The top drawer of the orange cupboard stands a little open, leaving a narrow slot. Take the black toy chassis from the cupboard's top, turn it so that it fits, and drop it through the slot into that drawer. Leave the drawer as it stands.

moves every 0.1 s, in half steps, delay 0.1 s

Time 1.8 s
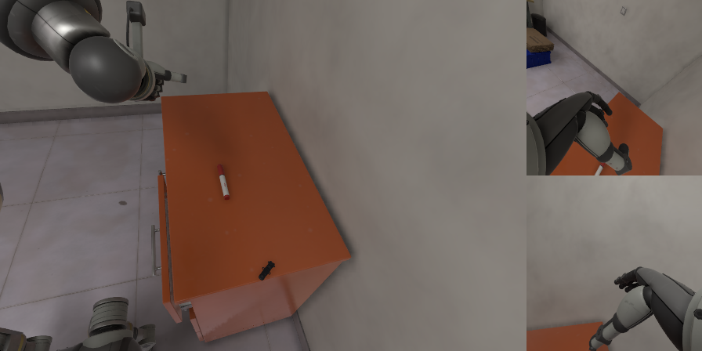C550 R519604249516535592591459500080t513490603i518589604m503590605r489590602l476588586e438649176 L464571367557546568582464456032t513491593i513431593m505464563r492466556l482467550e396514357

L474546511474474485500t500496500i500503499l500500499e480536526
L475546513475474486500t501488497i502512496m500500498r500500498l500500498
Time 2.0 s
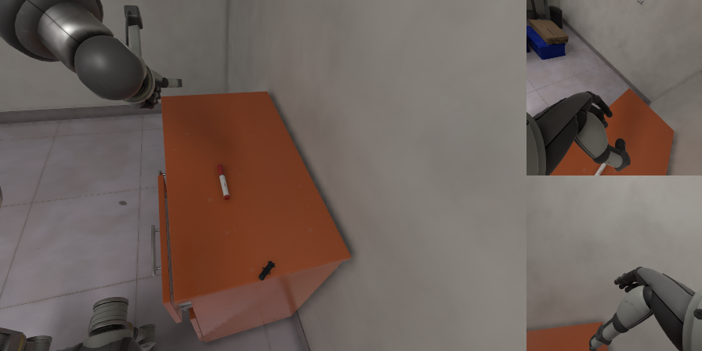C550 R519604248516535592591459499080t513490603i518589604m503590605r489590602l476588586e438648176 L461576368553550569583455468023t513486591i514436592m505464563r492466556l482467550e394517359

L478546510476474488500t500499499i500502500m500499500r501500500l501500500
L476544506474474489500t500499500i500501501r500500501l500500501
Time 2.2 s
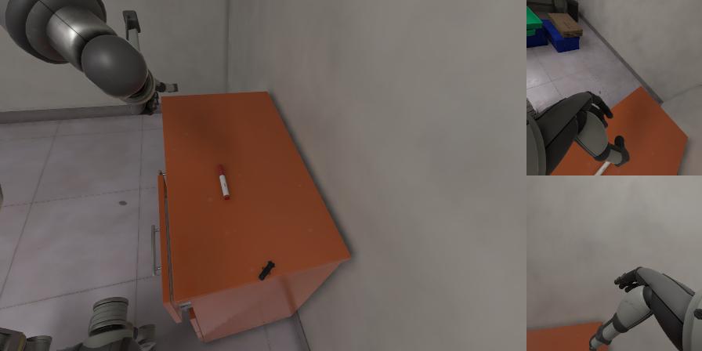C550 R519604249516535592591459500080t513490603i518589604m503590605r489590602l476588586e438648176 L458581370549554569583448481016t514481590i514441590m505464562r492466555l482467549e392521362

L476542506474472489500i500499501m500500501r500500501l500500501
L479542507476472488500i500499500
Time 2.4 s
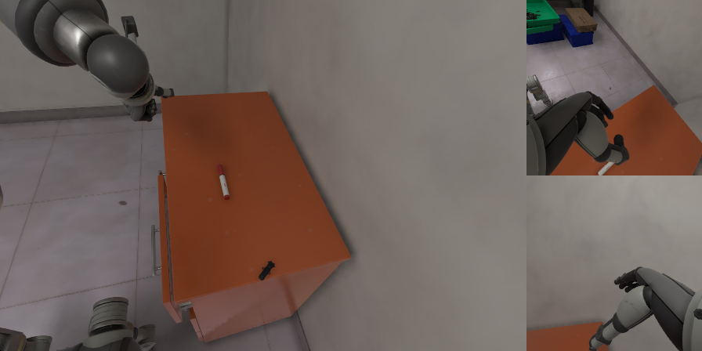C550 R519604248516535592591459500080t513490603i518589604m503590605r489590602l476588586e438648176 L456586370544559568582443495018t514482590i514440591m505463562r492466556l482467550e389526365

L480542504476472488500i500499500
L479542502476472490500
